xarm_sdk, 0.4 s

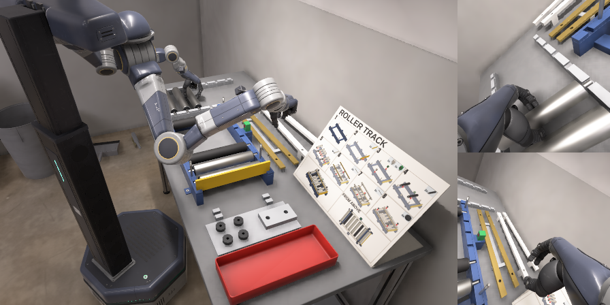R 362 -552 232, 25 5 -97, 95 17 25, 30, tips 15 24 124, 24 69 126, 6 69 125, -10 40 65, -21 39 59. L 567 77 38, -15 9 -99, -86 49 17, 43, tips 15 -17 125, 24 -74 126, 6 -75 125, -10 -40 66, -22 -39 60. Base. Camera -445 -994 794, 61 50 -61, 63 -78 -1
right.set_servo_cartesian([362.5, -552.1, 231.5, 165.5, -0.2, 100.5])
right.set_gripper_position(265)
right.move_thumb(14.7, 24.3, 124.3)
right.move_index(24.1, 69.3, 125.6)
right.move_middle(5.9, 69.2, 125.3)
right.move_ring(-9.6, 40.3, 65.5)
right.move_little(-21.0, 39.1, 59.2)
left.set_servo_cartesian([567.1, 77.4, 37.8, 170.1, 0.2, -119.8])
left.set_gripper_position(379)
left.move_thumb(14.8, -16.7, 124.6)
left.move_index(24.0, -74.0, 125.6)
left.move_middle(6.4, -74.9, 125.2)
left.move_ring(-10.1, -40.3, 65.8)
left.move_little(-21.6, -38.9, 59.6)
base.move(0.0, 0.0, 0.0)

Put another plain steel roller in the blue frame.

right.set_servo_cartesian([362.4, -552.0, 231.6, 165.5, -0.1, 100.6])
right.set_gripper_position(262)
right.move_thumb(14.8, 24.4, 124.3)
right.move_ring(-9.6, 40.4, 65.1)
right.move_little(-21.0, 39.9, 58.4)
left.set_servo_cartesian([565.6, 77.8, 30.6, 170.1, 0.2, -119.8])
left.set_gripper_position(303)
left.move_thumb(14.9, -24.0, 124.6)
left.move_index(24.0, -72.3, 125.6)
left.move_middle(6.4, -73.5, 125.4)
left.move_ring(-10.1, -40.4, 65.8)
left.move_little(-21.3, -38.8, 59.7)
